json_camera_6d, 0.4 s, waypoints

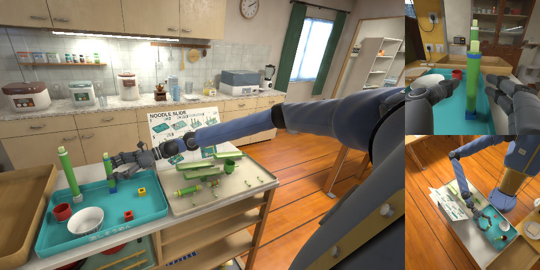R -374 147 757, -89 33 -31, -43 -41 80, 55, tips 0 -40 176, 15 38 178, -15 38 178. Base. Camera 595, 5 -90 -44
{"arm": {"position": [-0.374, 0.147, 0.757], "rotation": [-0.142, -0.850, -0.507, -0.434, -0.407, 0.804], "gripper": 0.055, "thumb": [0.000, -0.040, 0.176], "index": [0.015, 0.038, 0.178], "middle": [-0.015, 0.038, 0.178]}, "base": [0.000, 0.000, 0.000]}

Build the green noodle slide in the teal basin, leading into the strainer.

{"arm": {"position": [-0.311, 0.126, 0.769], "rotation": [-0.144, -0.595, -0.790, -0.501, -0.645, 0.577], "gripper": 0.055, "thumb": [0.000, -0.040, 0.176], "index": [0.015, 0.038, 0.178], "middle": [-0.015, 0.038, 0.178]}, "base": [0.000, 0.000, 0.000]}
